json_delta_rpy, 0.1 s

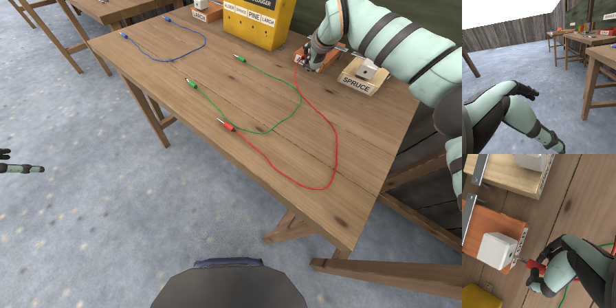R 803 -265 58, 89 19 -41, -34 -32 -88, 5, tips 15 26 91, 15 48 92, 5 38 52. L 427 431 51, 54 -21 -81, -39 -92 -3, 81, tips 13 10 103, 18 -89 104, 3 -89 105. Base. Camera 249 -2 357, 52 -3 -85, -3 -100 1

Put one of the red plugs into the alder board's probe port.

{"right": {"position": {"x": 1.6, "y": -2.2, "z": 0.5}, "rotation": {"roll": 0.0, "pitch": 0.1, "yaw": -0.5}, "grip": 0.00}}
